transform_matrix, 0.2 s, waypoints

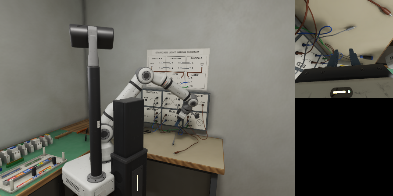R -152 -499 171, 51 -12 -85, -17 96 -23, 32. Base. Camera -730 605 556, 61 -78 -16, -79 -62 2
matrix: -0.842 -0.169 0.512 -0.152 -0.263 0.958 -0.116 -0.499 -0.471 -0.233 -0.851 0.171; gripper: 0.032
base: 0.000 0.000 0.000

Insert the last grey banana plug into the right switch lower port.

matrix: -0.787 0.120 0.605 -0.164 0.057 0.991 -0.122 -0.488 -0.614 -0.062 -0.787 0.135
